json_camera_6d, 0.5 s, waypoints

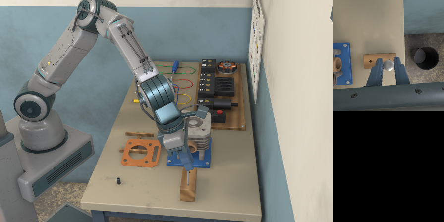R 59 136 1013, 36 80 47, -8 53 -84, 20. Base. Camera 1619, -3 -85 -53
{"arm": {"position": [0.059, 0.136, 1.013], "rotation": [0.929, -0.265, -0.259, -0.084, 0.531, -0.843], "gripper": 0.020}, "base": [0.000, 0.000, 0.000]}

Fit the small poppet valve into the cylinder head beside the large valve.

{"arm": {"position": [0.062, 0.037, 1.009], "rotation": [0.935, -0.316, -0.158, 0.021, 0.496, -0.868], "gripper": 0.000}, "base": [0.000, 0.000, 0.000]}
